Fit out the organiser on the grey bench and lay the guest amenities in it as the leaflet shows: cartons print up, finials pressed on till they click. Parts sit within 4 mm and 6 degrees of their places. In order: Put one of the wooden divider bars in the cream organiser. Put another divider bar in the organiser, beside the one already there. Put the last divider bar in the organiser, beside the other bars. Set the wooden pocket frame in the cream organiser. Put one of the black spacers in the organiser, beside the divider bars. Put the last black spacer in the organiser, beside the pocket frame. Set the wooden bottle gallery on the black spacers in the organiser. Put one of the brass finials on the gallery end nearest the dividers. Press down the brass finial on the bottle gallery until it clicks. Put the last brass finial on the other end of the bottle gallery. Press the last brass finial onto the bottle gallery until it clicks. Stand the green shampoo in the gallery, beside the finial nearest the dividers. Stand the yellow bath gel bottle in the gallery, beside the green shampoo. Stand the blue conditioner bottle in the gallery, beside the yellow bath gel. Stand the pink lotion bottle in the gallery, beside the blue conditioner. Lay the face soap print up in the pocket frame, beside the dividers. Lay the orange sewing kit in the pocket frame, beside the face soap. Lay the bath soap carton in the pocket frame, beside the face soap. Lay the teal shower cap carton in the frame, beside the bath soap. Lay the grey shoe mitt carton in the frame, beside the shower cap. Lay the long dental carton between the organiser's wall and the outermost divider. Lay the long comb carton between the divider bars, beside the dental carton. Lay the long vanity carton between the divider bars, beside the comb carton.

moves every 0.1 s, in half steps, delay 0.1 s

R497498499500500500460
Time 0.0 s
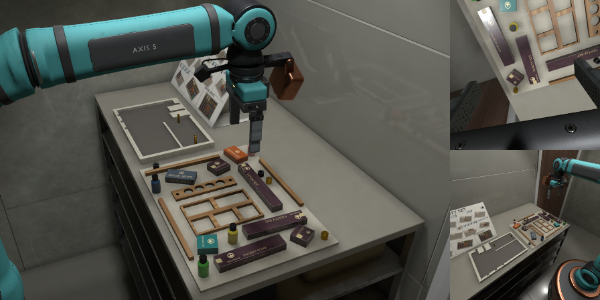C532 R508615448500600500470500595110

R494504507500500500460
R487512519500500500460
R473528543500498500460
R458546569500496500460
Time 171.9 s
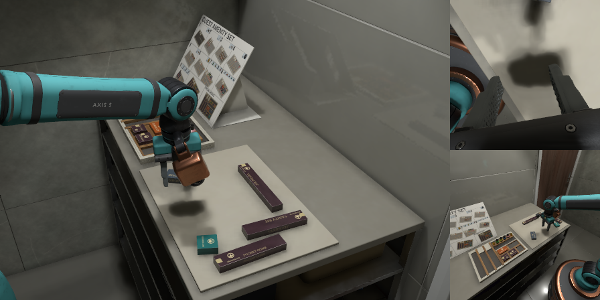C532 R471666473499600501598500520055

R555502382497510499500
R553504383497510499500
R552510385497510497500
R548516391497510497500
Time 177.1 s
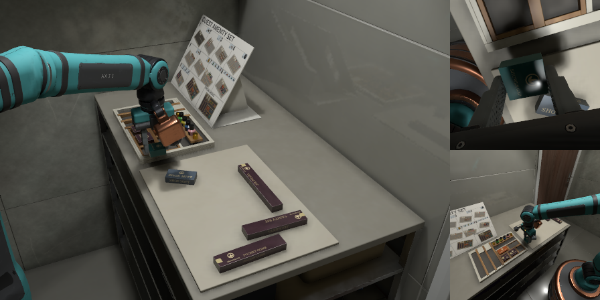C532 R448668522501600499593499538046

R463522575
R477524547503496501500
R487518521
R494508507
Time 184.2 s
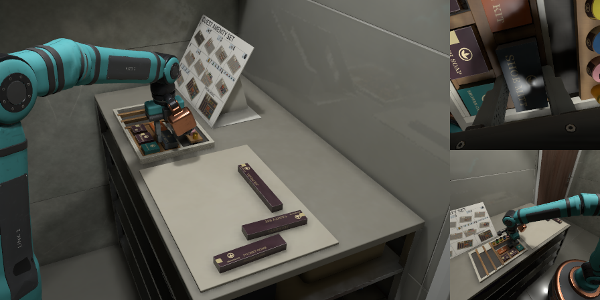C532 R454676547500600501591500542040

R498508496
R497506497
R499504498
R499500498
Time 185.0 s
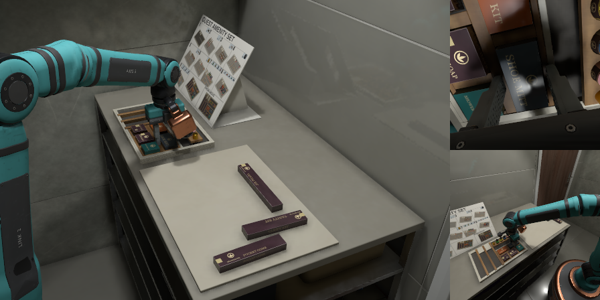C532 R454678547500600501591500542046

R499494498
R500480496
R505462491500492500500
R523448477500468500500
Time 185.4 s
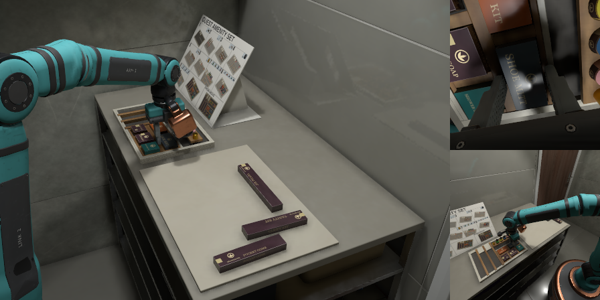C532 R454677546500600500591500542046

R544444461500440500500
R565452445502414499500
R576466436502400499496
R580478430499392498500
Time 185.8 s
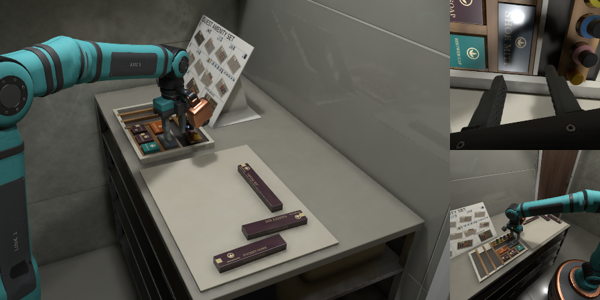C532 R463668539500600501567500574046

R582486429499390498500
R582492429499390498497
R582494429501390497500
R582496429501390497500
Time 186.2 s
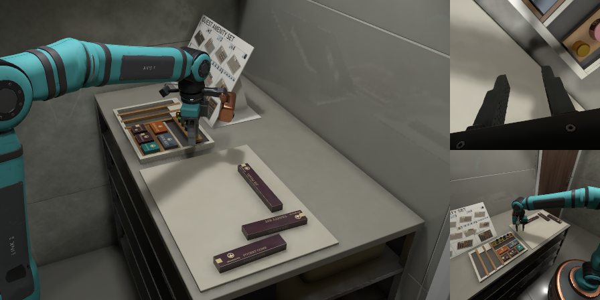C532 R478666527499600501504499600039

R582496429499392498500
R582498429499392498500
R582498429499390498500
R582498429499390498500
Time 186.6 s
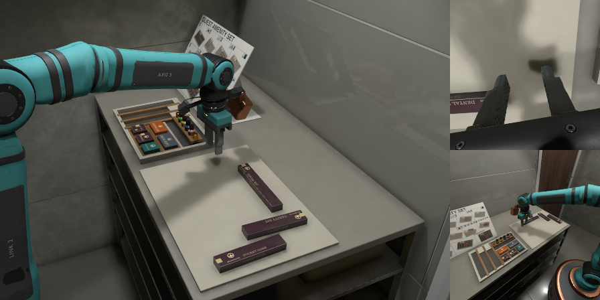C532 R493666514499600500439499579039

R583500431499390498500
R581502431499390498500
R581504431500392500500
R579508432500394500500
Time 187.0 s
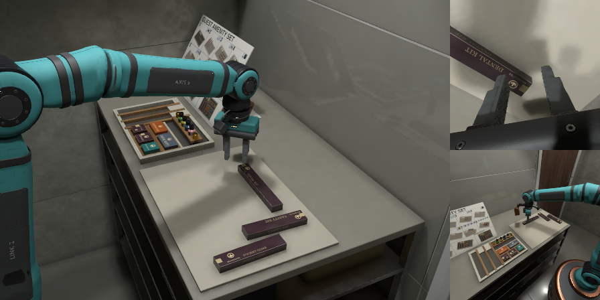C532 R508666502500600500402500522039

R573514437500402500500
R554520450499424498500
R536522467499450498500
R516514482499476498500
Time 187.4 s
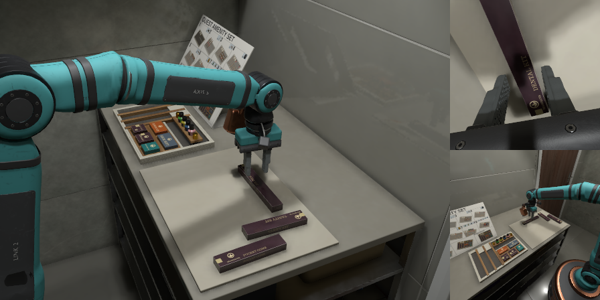C532 R520670491500600500406500466039

R506506493
hold
R499498498500500500500
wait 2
R499510498
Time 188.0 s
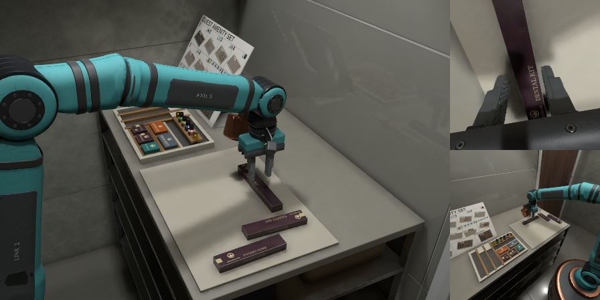C532 R522671490500600500409500459039

R500524500
R500534500
R497534499
R497524499
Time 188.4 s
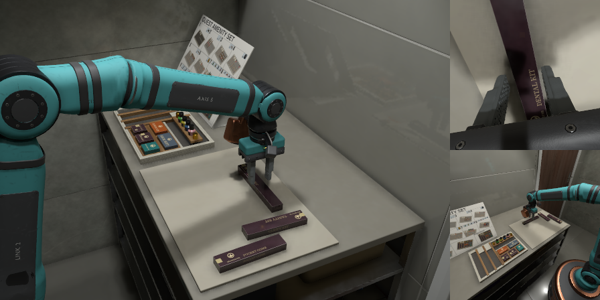C532 R522675490500600500409500460039

R497512499500500500496
R499502498
R499498498500500500496
R499498498
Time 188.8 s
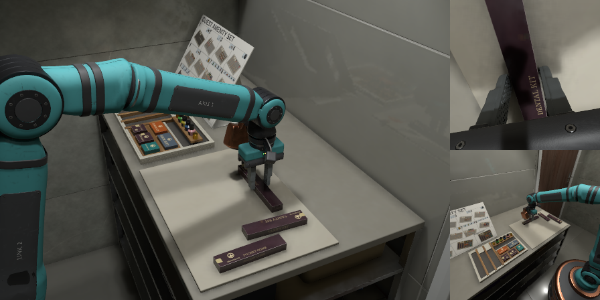C532 R522679490500600500409500460035

R499498498500500500496
hold
R499498498500500500496
hold
R499494498
R499480498
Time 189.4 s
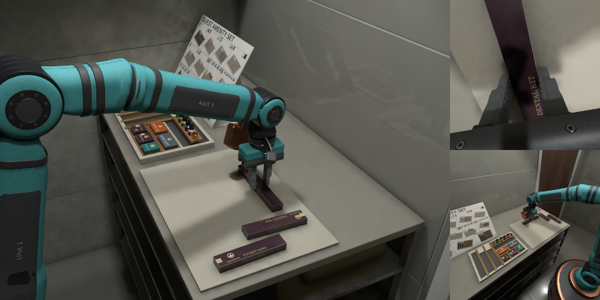C532 R522679490500600500409500460030

R496462500
R487440510500504500500
R476428526500510500500
R458430549500518500500
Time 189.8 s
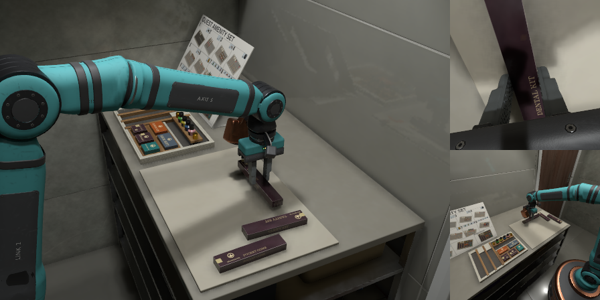C532 R521673491500600500408500460030

R443440569500526500500
R429456586502534499500
R418470597502538499500
R412484607502542499500
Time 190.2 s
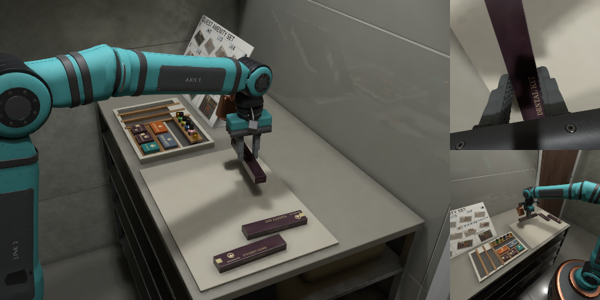C532 R514663500500600499404500472030

R408492613501544502500
R405496616501544502500
R403498617503544501500
R403498617502544499500
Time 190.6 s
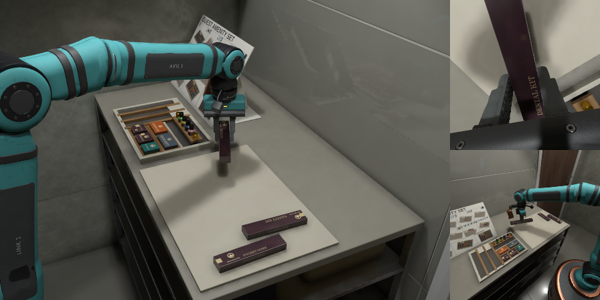C532 R496660523500600499400500502030

R403498617503546501500
R403498617501546502500
R403498617503546501500
R401498618502546499500
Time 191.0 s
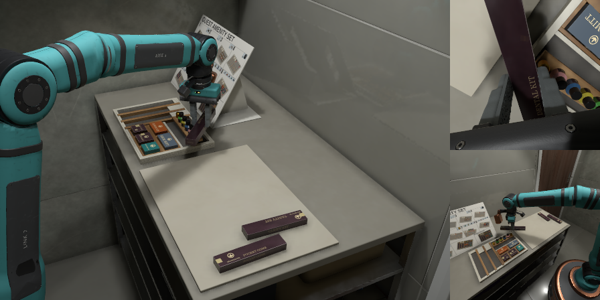C532 R479660544500600499405500530030

R401498618502546499500
R403498617501544502500
R404498619501544502500
R404500619503546501500
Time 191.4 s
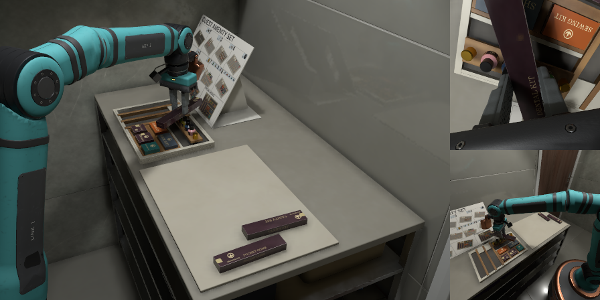C532 R463660564501600499415501553030

R403500617503546501500
R403504617503546501500
R404512615500544500500
R410530608500540500500
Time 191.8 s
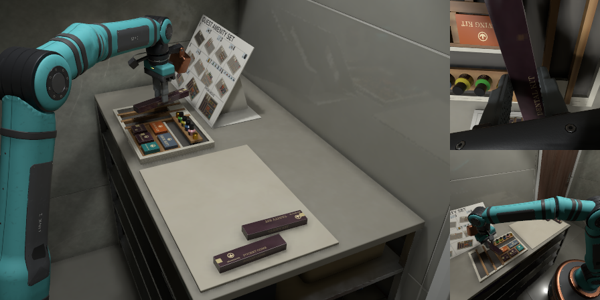C532 R444661588500600500437500577030

R421546594500536500500
R447550563503526501500
R471544534503514501500
R489526509
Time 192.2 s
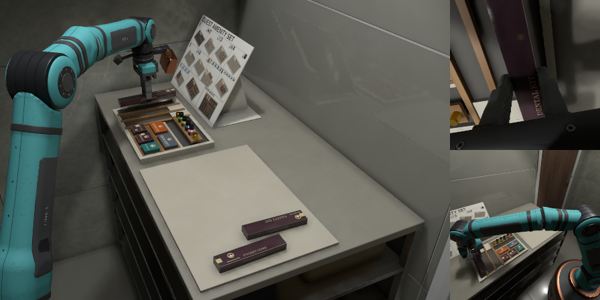C532 R430668606501600499456501590030

hold
hold
hold
R499502498
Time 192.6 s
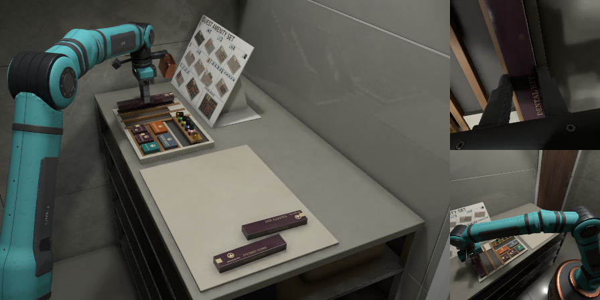C532 R428672608500600500458500591030

R499506498
R499510498
R499508498
R499508498
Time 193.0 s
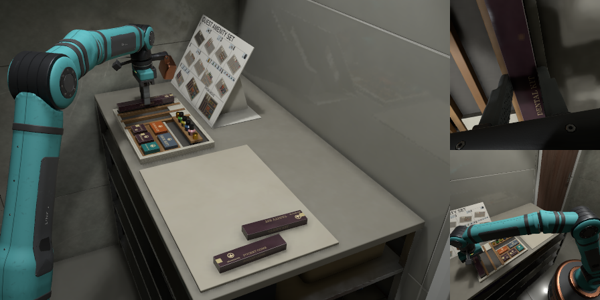C532 R428674608500600500458500591030

R499508498
R499512498
R499514498
R499512498
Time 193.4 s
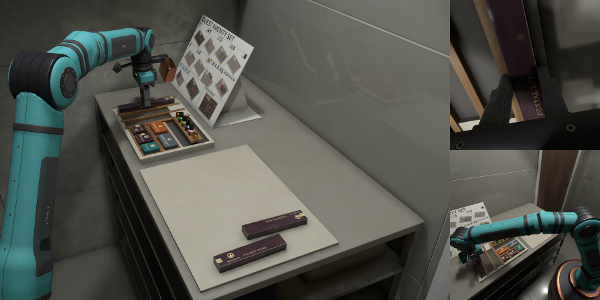C532 R428676608500600500458500591030

hold
hold
R498498496500500500510
R498498496500500500505
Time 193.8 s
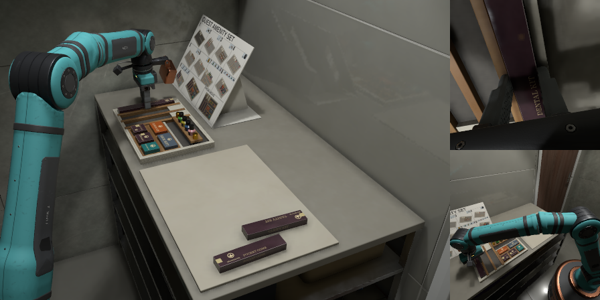C532 R428678608500600500458500591030

hold
hold
R499494498
R501480497
R504464489
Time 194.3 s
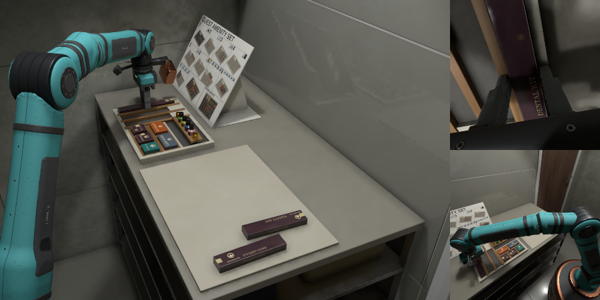C532 R428678608500600500458500591035

R514450468
R524446441
R539452415
R546464397500500500508
